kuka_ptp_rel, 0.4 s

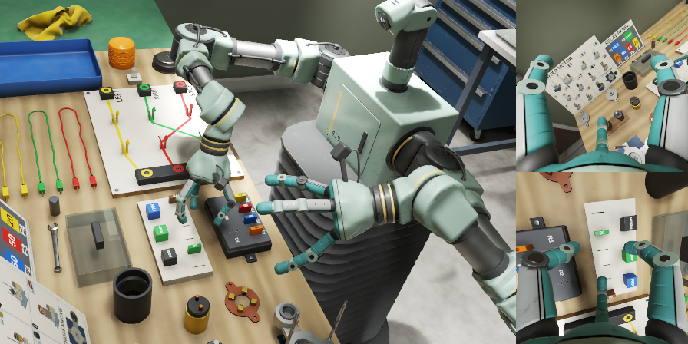R joints 98 18 -89 105 -122 91 -78, 496 37 96, 23 25 -94, 75 -66 1, 72, tips 0 -44 146, 38 22 146, -38 22 146. L joints 99 78 -58 119 -109 68 -84, 511 319 368, 84 -42 -35, -43 -90 6, 142, tips 0 82 147, 71 -41 147, -71 -41 147. Torso joints 284. Base. Camera 886 800 971, -43 -63 -65, -88 44 16

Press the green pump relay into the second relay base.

R: PTP_REL {A1 -0.31, A2 0.10, A3 -0.84, A4 -13.14, A5 10.03, A6 -2.37, A7 -29.39}
